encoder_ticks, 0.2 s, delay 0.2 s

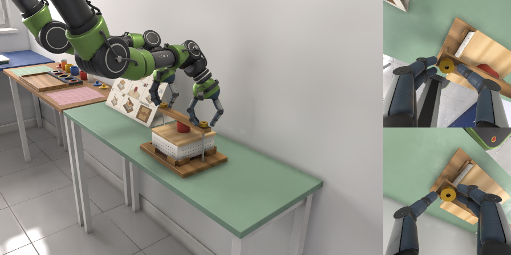R joints -16 24 64 -36 -73 -109, 632 -125 182, -2 2 -100, -66 75 3, 37, tips 0 -27 145, 12 27 146, -12 27 146. L joints -4 24 64 36 -73 110, 632 121 183, -2 2 -100, 37 -93 -3, 37, tips 0 28 145, 12 -27 147, -12 -27 146. Torso joints 824. Base. Camera -99 -971 631, 57 72 -39, 79 -62 1
1867,2318,2781,1638,1219,802,37,0,-27,145,12,27,146,-12,27,146,1999,2319,2781,2458,1219,3300,37,0,28,145,12,-27,147,-12,-27,146,824,0,0,2048

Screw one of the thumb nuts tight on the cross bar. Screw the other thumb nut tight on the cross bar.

1866,2322,2776,1635,1206,818,16,0,-16,145,12,16,146,-12,15,146,1999,2322,2774,2461,1208,3275,16,0,17,145,12,-15,147,-12,-16,146,824,0,0,2048
